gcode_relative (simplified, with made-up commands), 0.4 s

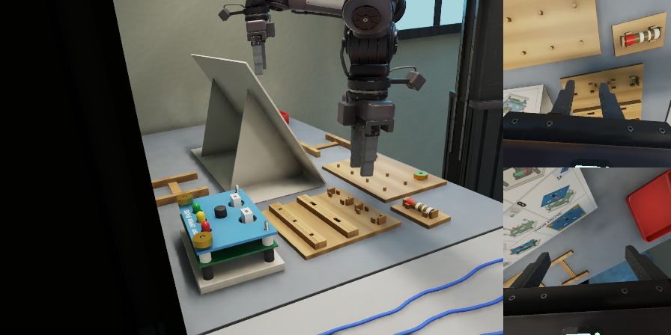R 429 -111 212, 0 0 -100, 0 -100 0, 110. L 226 302 73, 6 2 -100, -23 97 0, 36. Base. Camera 334 938 322, 13 -93 -36, -99 -10 -9

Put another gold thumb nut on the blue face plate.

T2 G91 G1 X-94.8 Y-56.4 Z-6.3 A-0.8 B3.2 C5.9 S35.7
